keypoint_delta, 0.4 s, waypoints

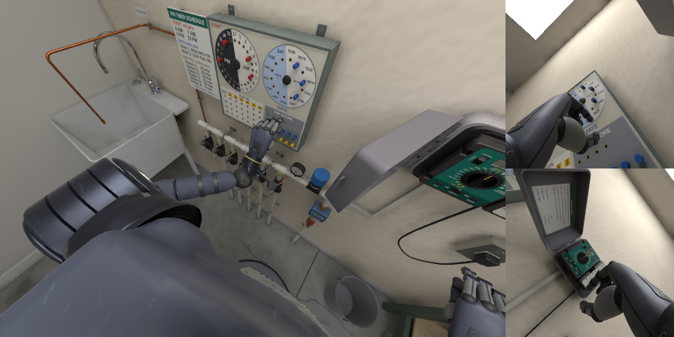R 447 432 17, 65 32 69, -5 -88 47, 11, tips 15 28 125, 16 64 125, 6 44 75, -10 40 66, -21 39 60. L 94 393 455, 60 0 80, 0 100 0, 10, tips 15 -29 124, 15 -65 125, 6 -43 73, -10 -41 65, -22 -39 59. Base. Head 36 55. Camera 1516, 0 82 57, 100 0 0

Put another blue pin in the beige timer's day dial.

R500500500499496502500504497t501500500i500500500m500500500r500500501l500501500 L499566512500505500500496500t500500500i500500500m500500501r500501501l500500500 B500500500
